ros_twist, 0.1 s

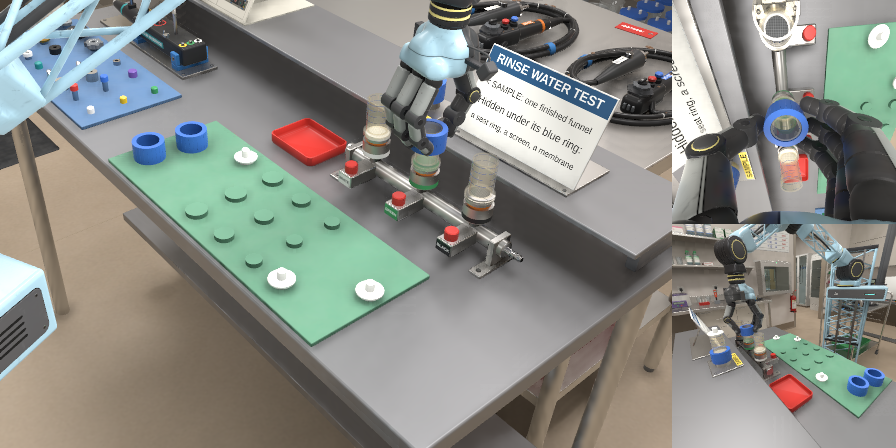R 802 -300 1011, -3 3 -100, -84 54 4, 52, tips 0 -36 175, 30 29 177, 0 38 178, -30 29 177. Camera -231 -595 1626, 73 32 -60, 42 -91 4

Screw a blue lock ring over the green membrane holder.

twist: {linear: {x: 0.001, y: 0.000, z: -0.051}, angular: {x: 0.00, y: 0.00, z: 0.22}}
gripper: {position: 0.037}
thumb: {thumb_x: 0.000, thumb_y: 0.000, thumb_z: 0.000}
index: {index_x: 0.000, index_y: 0.000, index_z: 0.000}
middle: {middle_x: 0.000, middle_y: 0.000, middle_z: 0.000}
ring: {ring_x: 0.000, ring_y: 0.000, ring_z: 0.000}
